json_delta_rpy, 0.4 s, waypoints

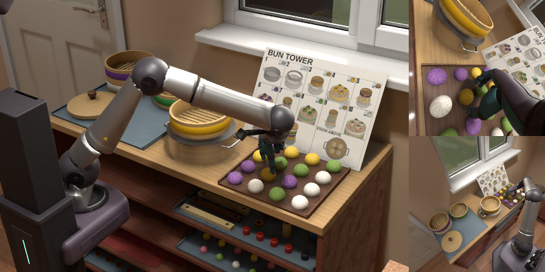R 454 -374 64, 6 -6 -100, 71 70 0, 60, tips 15 9 124, 24 85 126, 6 84 125, -10 40 67, -21 39 59. Base. Camera -808 -1115 1045, 68 52 -52, 59 -81 -5

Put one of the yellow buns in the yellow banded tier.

{"arm": {"position": {"x": 0.4, "y": 2.8, "z": 0.0}, "rotation": {"roll": 0.0, "pitch": 0.1, "yaw": 0.0}, "grip": 0.62, "thumb": {"thumb_x": 0.1, "thumb_y": -0.6, "thumb_z": 0.0}, "index": {"index_x": 0.0, "index_y": 0.1, "index_z": 0.0}, "middle": {"middle_x": 0.0, "middle_y": 0.4, "middle_z": -0.1}, "ring": {"ring_x": -0.3, "ring_y": 0.1, "ring_z": -0.6}, "little": {"little_x": -0.1, "little_y": 1.0, "little_z": 0.5}}, "base": {"forward": 0.0, "left": -0.1, "turn_left": 0.0}}
